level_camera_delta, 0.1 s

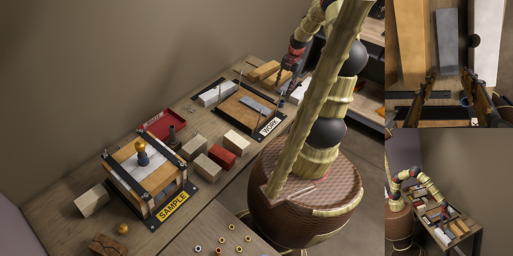R 504 923 1147, -1 100 0, 73 1 -68, 60. Base. Camera 981, 0 74 67, 100 0 0

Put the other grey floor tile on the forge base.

R502517499500500499500 B500500500
